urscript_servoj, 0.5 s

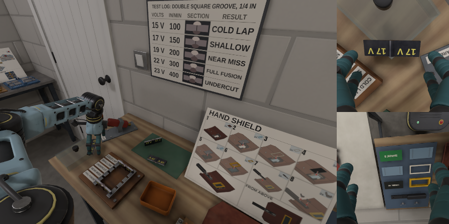R joints 45 126 -24 129 -54 93 109, 275 -385 1116, 0 0 -100, 0 100 0, 112, tips 19 -66 131, 19 66 131, -19 66 131, -19 -66 131. L joints 73 94 -89 75 -94 78 31, 328 666 882, -9 13 -99, 66 75 4, 102, tips 19 59 131, 19 -59 131, -19 -59 131, -19 59 131. Torso joints 688. Base. Head 40 33. Camera 119 58 1409, 64 54 -55, 64 -77 0
servoj([0.7880, 2.1975, -0.4176, 2.2598, -0.9452, 1.6300, 1.9082]) # right
rq_move(0) # right
set_thumb([0.019, -0.066, 0.131]) # right
set_index([0.019, 0.066, 0.131]) # right
set_middle([-0.019, 0.066, 0.131]) # right
set_ring([-0.019, -0.066, 0.131]) # right
servoj([1.2733, 1.6399, -1.5463, 1.3095, -1.6383, 1.3582, 0.5420]) # left
rq_move(23) # left
set_thumb([0.019, 0.059, 0.131]) # left
set_index([0.019, -0.059, 0.131]) # left
set_middle([-0.019, -0.059, 0.131]) # left
set_ring([-0.019, 0.059, 0.131]) # left
set_torso([0.688])
set_base([0.000, 0.000, 0.0000])
set_head([0.6974, 0.5759])

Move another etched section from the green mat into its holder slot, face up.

servoj([0.7897, 2.1984, -0.4189, 2.2604, -0.9447, 1.6300, 1.9076]) # right
servoj([1.2146, 1.5142, -1.5667, 1.3233, -1.8910, 1.4425, 0.7454]) # left
rq_move(22) # left
set_base([0.000, 0.000, 0.0001])
